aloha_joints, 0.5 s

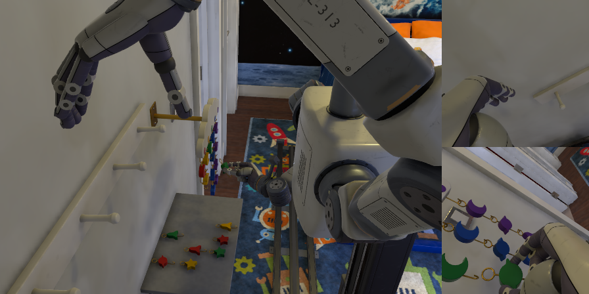R joints -44 36 -20 127 107 86 26, 295 -392 305, 97 -25 -1, -25 -94 -22, 17, tips 15 23 124, 16 66 125, 6 45 63, -10 43 56, -22 41 51. L joints -1 136 43 73 125 -96 15, 413 368 921, 0 0 -100, -100 0 0, 96, tips 15 12 123, 21 -106 124, 4 -106 125, -13 -107 122, -28 -104 102. Torso joints 940. Base. Camera 310 763 1120, 1 -85 -53, -100 -1 0
[-0.009, 2.376, 0.746, 1.269, 2.179, -1.670, 0.267, 1.00, 0.015, 0.012, 0.123, 0.021, -0.106, 0.124, 0.004, -0.106, 0.125, -0.013, -0.107, 0.122, -0.028, -0.104, 0.102, -0.763, 0.632, -0.355, 2.213, 1.861, 1.498, 0.458, 0.18, 0.015, 0.023, 0.124, 0.016, 0.066, 0.125, 0.006, 0.045, 0.063, -0.010, 0.043, 0.056, -0.022, 0.041, 0.051, 0.940, 0.000, 0.000, 0.000]

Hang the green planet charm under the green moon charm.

[-0.010, 2.378, 0.746, 1.268, 2.179, -1.670, 0.267, 1.00, 0.015, 0.012, 0.123, 0.021, -0.106, 0.124, 0.004, -0.106, 0.125, -0.013, -0.107, 0.122, -0.028, -0.104, 0.102, -0.757, 0.660, -0.336, 2.213, 1.873, 1.486, 0.482, 0.02, 0.016, 0.035, 0.122, 0.017, 0.055, 0.122, 0.006, 0.045, 0.063, -0.011, 0.042, 0.056, -0.021, 0.041, 0.051, 0.940, 0.000, 0.000, 0.000]
